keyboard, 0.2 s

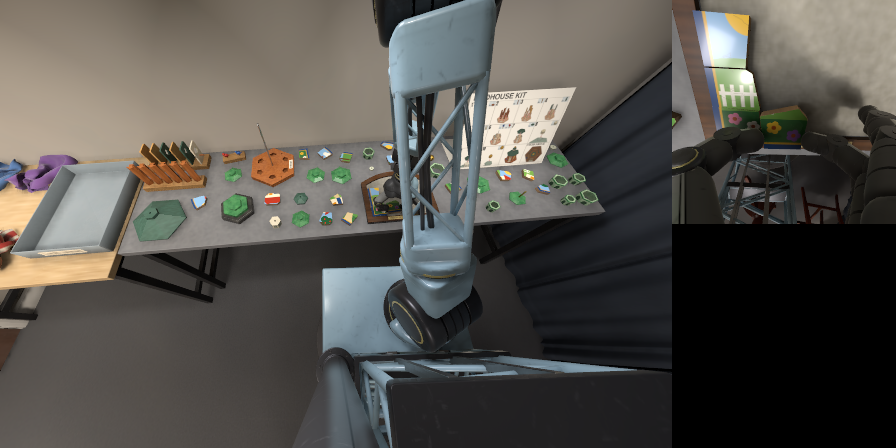R 229 756 457, 5 100 -7, 99 -5 11, 40, tips 0 -34 158, 30 96 176, 0 29 160, -30 96 176. Base. Head -2 63. Camera 802, 0 89 45, 100 0 0

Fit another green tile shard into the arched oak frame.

> f3 x15 index 0 1 0 ring 0 1 0
